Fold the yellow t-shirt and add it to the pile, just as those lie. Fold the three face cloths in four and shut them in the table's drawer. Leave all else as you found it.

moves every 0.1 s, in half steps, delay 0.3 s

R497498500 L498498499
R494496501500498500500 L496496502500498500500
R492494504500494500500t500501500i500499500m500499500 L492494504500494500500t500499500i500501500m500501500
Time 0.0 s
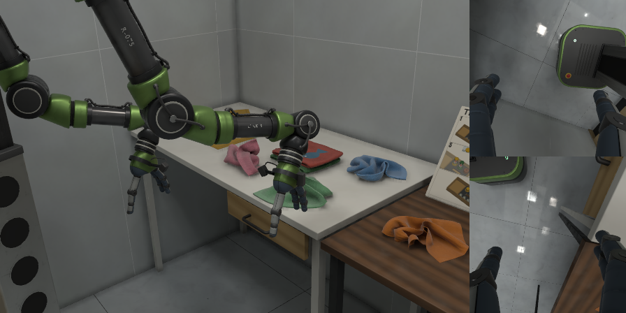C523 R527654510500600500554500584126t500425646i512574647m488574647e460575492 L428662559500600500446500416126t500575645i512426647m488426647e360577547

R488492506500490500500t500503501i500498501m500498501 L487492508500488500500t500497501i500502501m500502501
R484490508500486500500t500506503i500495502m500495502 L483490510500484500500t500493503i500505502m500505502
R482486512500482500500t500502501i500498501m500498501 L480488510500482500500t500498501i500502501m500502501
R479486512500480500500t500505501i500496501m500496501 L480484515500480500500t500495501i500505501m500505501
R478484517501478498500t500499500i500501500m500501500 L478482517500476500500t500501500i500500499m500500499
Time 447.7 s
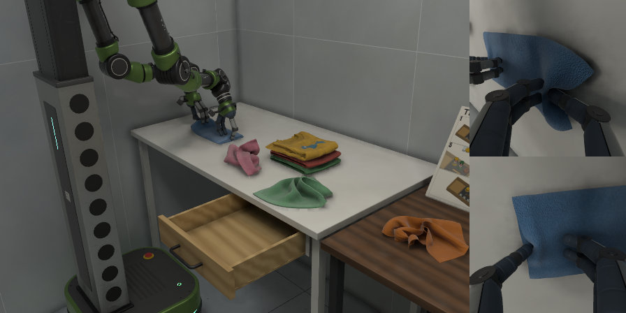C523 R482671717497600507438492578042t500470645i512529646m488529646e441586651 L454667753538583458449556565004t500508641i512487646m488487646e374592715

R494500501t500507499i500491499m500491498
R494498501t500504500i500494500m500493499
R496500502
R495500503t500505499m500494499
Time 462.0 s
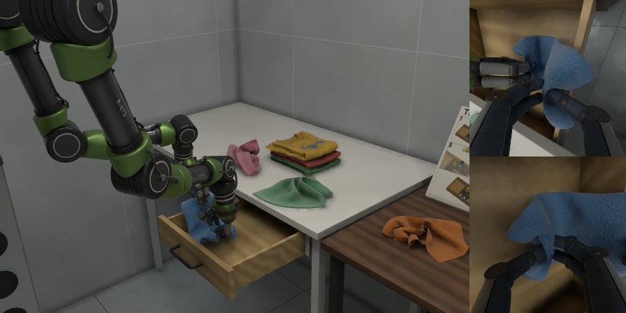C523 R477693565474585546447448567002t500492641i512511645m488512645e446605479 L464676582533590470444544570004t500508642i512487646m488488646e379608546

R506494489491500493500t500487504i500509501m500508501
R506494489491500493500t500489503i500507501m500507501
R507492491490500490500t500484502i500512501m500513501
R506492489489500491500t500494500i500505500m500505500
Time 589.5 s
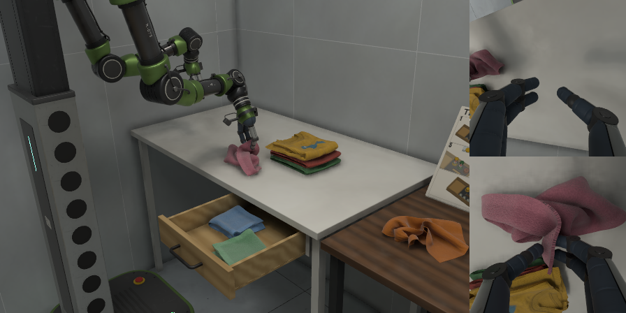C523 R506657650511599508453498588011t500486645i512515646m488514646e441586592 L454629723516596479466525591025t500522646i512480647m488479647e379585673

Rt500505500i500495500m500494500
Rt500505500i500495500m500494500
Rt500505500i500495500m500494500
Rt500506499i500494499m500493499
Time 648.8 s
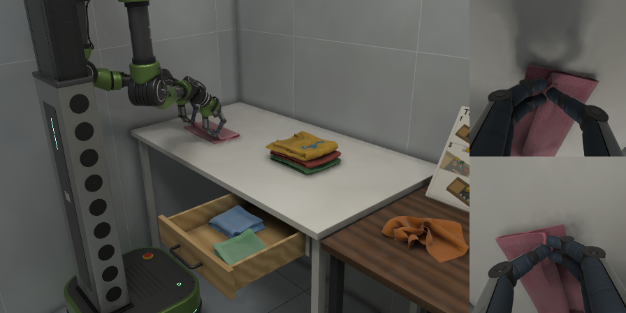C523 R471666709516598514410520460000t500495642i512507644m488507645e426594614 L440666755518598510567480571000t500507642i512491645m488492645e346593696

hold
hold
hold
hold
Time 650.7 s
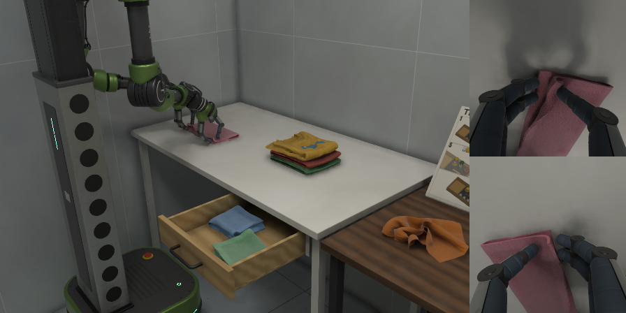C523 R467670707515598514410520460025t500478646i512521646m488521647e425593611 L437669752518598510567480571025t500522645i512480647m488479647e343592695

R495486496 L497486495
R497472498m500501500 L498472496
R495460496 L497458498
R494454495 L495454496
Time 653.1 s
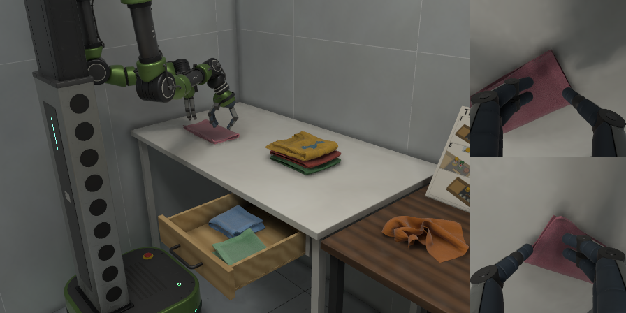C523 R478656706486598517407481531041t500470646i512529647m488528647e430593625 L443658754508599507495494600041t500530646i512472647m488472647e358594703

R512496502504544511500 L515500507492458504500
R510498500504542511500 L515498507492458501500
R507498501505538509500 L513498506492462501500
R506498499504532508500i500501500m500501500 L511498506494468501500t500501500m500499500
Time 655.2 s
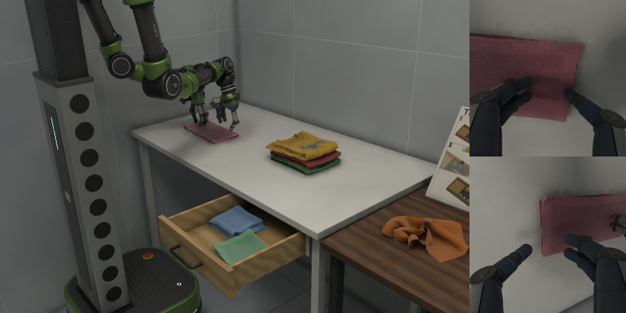C523 R483655707485594532441466573044t500469646i512530647m488530647e434592629 L449669757504600499442503582044t500531646i512471647m488470647e379590712

L493504505t500488497i500510498m500510498
L493504505t500481494i500516496m500516496
L493502505t500478492i500519495m500519495
L493500505t500482494i500516496m500516496
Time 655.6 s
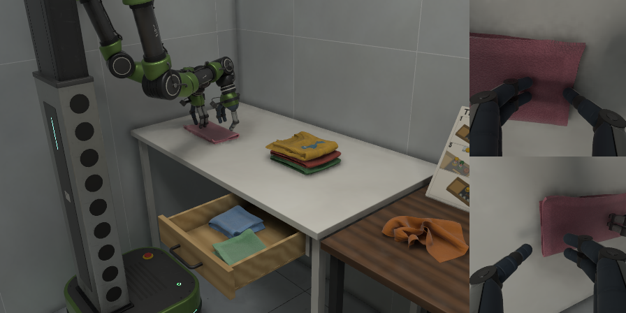C523 R483655707485594532441466573044t500469646i512530647m488530647e434592629 L449671758504600499442503582041t500529645i512471647m488471647e380590712

L493500505t500490498
L493500505t500496500i500506499m500506499
L493500505t500498501i500504500m500504500
L495500503
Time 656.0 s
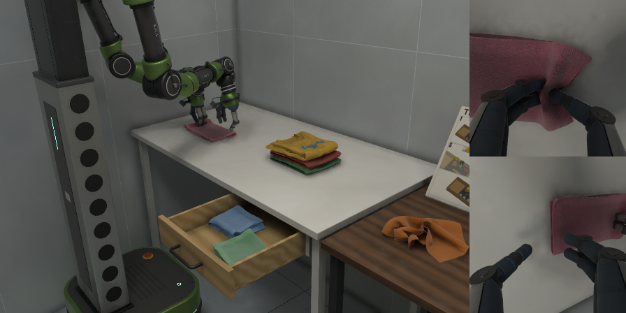C523 R483655707485594532441466573044t500469646i512530647m488530647e434592629 L448671759504600499442503582005t500509639i512488643m488487643e380590712

L495500503t500497500i500505499m500505499
L495500503t500492497i500509497m500509497
L495502503t500493498i500508498m500508498
Lt500495498i500507498m500507498
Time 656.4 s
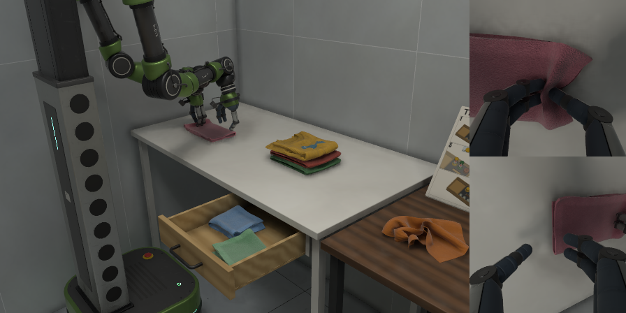C523 R483655707485594532441466573044t500469646i512530647m488530647e434592629 L447671760504600499442503582006t500510642i512488644m488487645e379590712

Lt500496499i500505499m500506499
Lt500494498i500507498m500507498
R498500499 Lt500488495i500512496m500512496
Lt500485493i500514494m500514494
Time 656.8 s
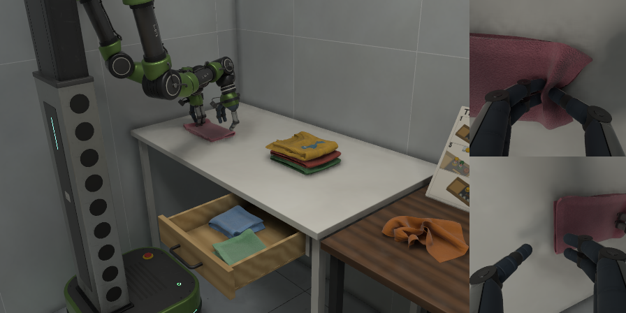C523 R483655707485594532441466573044t500469646i512530647m488530647e434592629 L447671760504600499442503582005t500510642i512488645m488488645e379591712

Lt500484492i500515494m500515494
Lt500484492
Li500515494m500515494
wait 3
Lt500483492
hold
hold
R496498505497502500500 L497498500497500498500i500515493m500515493
R490498512494504498500 L497494500492500494500
R484500520491506495500 L496490502484500488500
R477504528489506494500 L496488502480500484500
R475504531487506494500 L496488502477500481500
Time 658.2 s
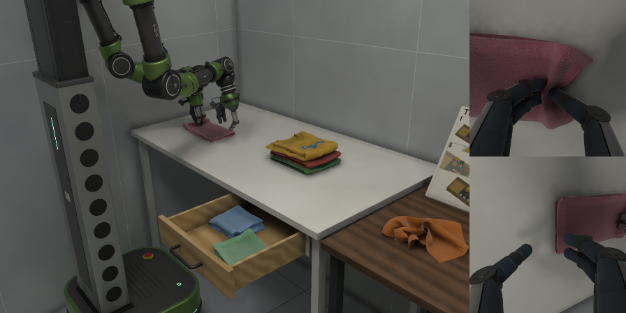C523 R483655707485594532442466574044t500469646i512530647m488530647e435592630 L447671760504600499442504582002t500509642i512490645m488489645e379591712

R474506533485504493500 L496488502475500480500i500516493m500516493
R475508534483502492500 L497490500473500479500
R477512535483502492500 L499492502473500479500
R478514537483500492500 L499494502473500479500
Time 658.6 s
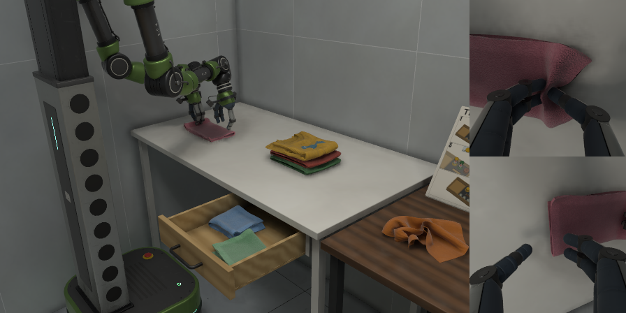C523 R480656711489596527443472577044t500469646i512530647m488530647e436591635 L447669760512599489443516581002t500508642i512490645m488489645e375591713

R478518537485500490500 L497496500473498479500
R480520535485500490500 L498496499473498479500
R482520532486500492500 L498498499475500480500
R487518526488500496500 L498498499480500484500
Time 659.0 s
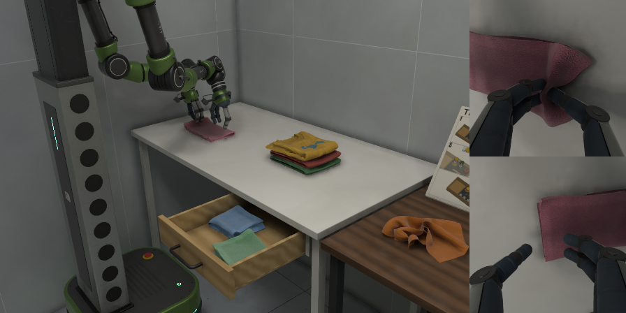C523 R476658718495599516444484581044t500469646i512530647m488530647e437589644 L447668760526592471447538576002t500508642i512490646m488489645e373592714

R491514518491500495500 L498498499486500489500
L500498497492500494500
R496502502
hold
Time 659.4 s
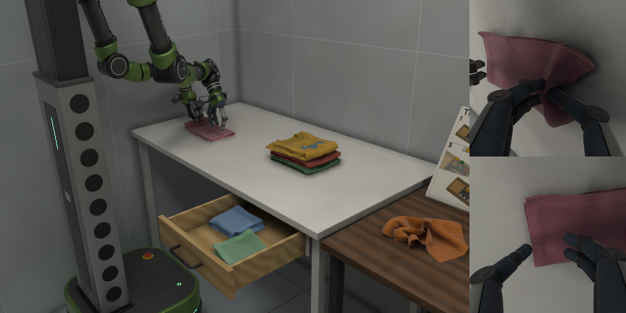C523 R473662724500600506443495582044t500469646i512530647m488530647e438585655 L447667760537583457452556568001t500507642i512489646m488489646e372592716

hold
hold
hold
R500508497
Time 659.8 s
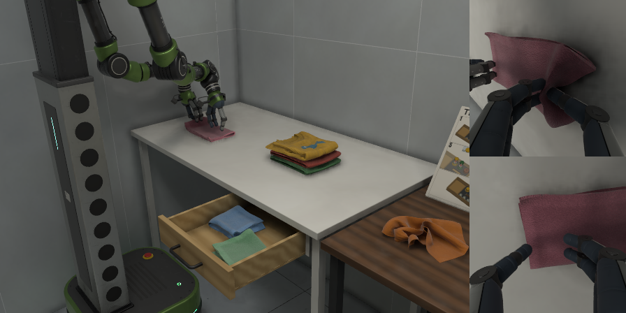C523 R472663725501600504443497582044t500469646i512530647m488530647e438584658 L447667760539580455454560566001t500507642i512489646m488489646e372591716

R500518497
R500528497
R500532497
R500530497
R498526499
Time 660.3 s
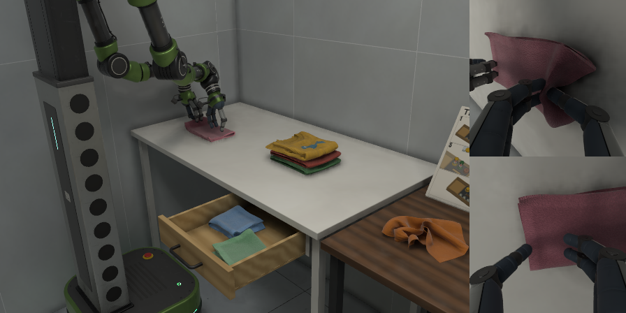C523 R472665725501600504443497582044t500469646i512530647m488530647e438583658 L447667760539580455454560566001t500507642i512489646m488489646e372591716

R497514500
R496506502t500501500m500499500
R496504502t500507498i500496499m500496499
R495504503t500513496i500491498m500491498
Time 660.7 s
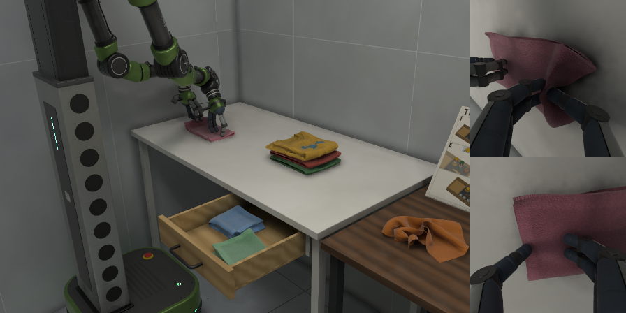C523 R472670725501600504443497582044t500469646i512530647m488530647e439582660 L447667760539580455454559566001t500507642i512489646m488489646e372591716

R495504503t500521493i500485496m500485496
R495502503t500522492i500482495m500482495
R495500503t500517494i500485496m500485496
R495500503t500510497i500489498m500489498
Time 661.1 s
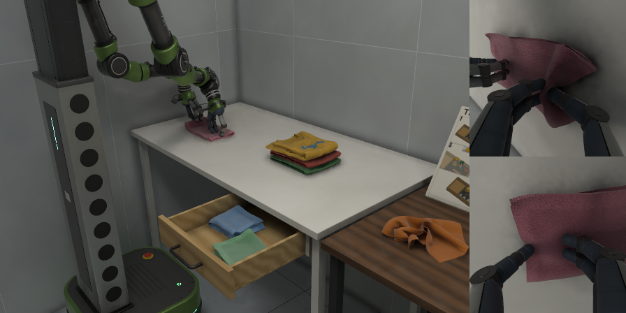C523 R472671726501600504443497582034t500475644i512526646m488526646e439581662 L447667760539580455454559566001t500507642i512489646m488489646e372591716

R496500502t500506499i500492499m500492499
R496500502t500508499i500492499m500492499
R495500503t500508498
R495500503t500511496i500490497m500490497
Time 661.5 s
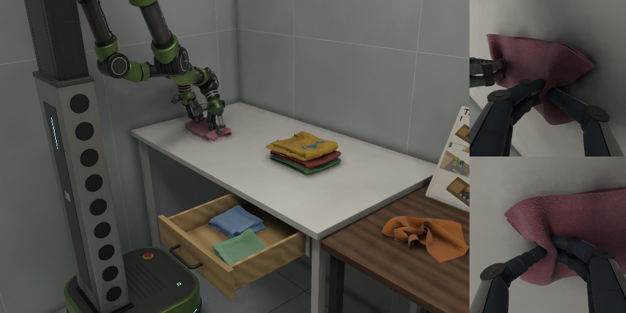C523 R471671727501600504443497582006t500490639i512513643m488513643e439581663 L447667760539580455454560566001t500507642i512489646m488489646e372591716

Rt500512495m500489496
R497502500t500511496m500490497
Rt500510496i500491497m500491497
Rt500514494i500488495m500488495
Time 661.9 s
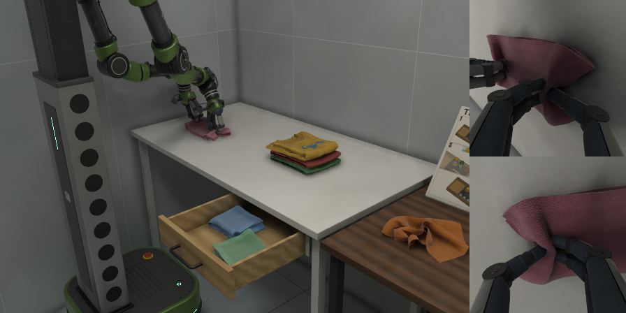C523 R470671728501600504443497582005t500490641i512512644m488512644e439580664 L447667760539580455454560566001t500507642i512489646m488489646e372591716

Rt500515493i500487495m500487495
Rt500516493
Ri500486495
Rm500486495
Rm500486494
Rt500516492i500486494
Rm500486494
hold
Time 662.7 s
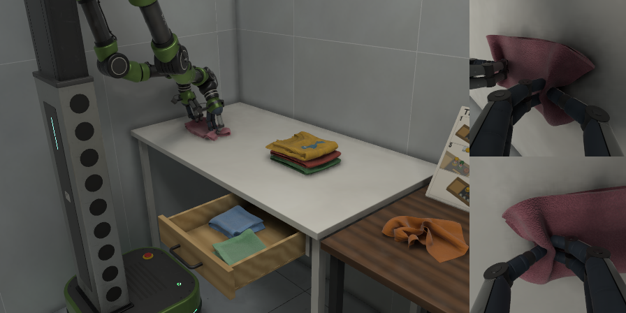C523 R470671729501600504443497582004t500490642i512511645m488512645e439580664 L447667760539580455454560566001t500507642i512489646m488489646e372591716

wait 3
R500500497503500502500 L500492497
R498496496505500504500 L498486496503498500500
R499492494509500505500 L498478493506498502500
R501488493513500506500 L496474489507498503500
R502482491518500509500 L497468485
R502476488520500511500t500516492 L497464482503498502500
R503470487521500512500 L498462480502498501500
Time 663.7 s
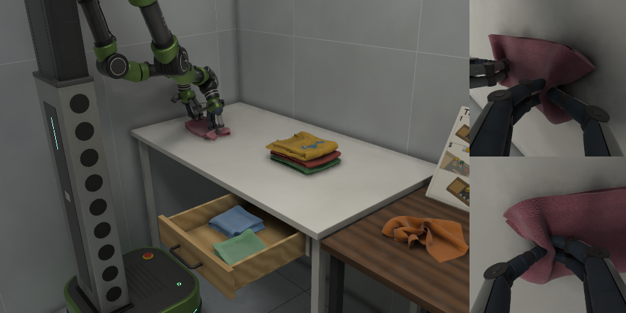C523 R470670729499600507443494582004t500490642i512512645m488512645e439581662 L447665760539581456453558566001t500507642i512489646m488489646e371592715

R501466486521500512500m500485494 L496462479502496501500
R504464483521498512500 L496462479502496501500
R503462477520496511500t500516492 L498464478502496501500
R503458471520496511500i500485493 L498466473502496501500
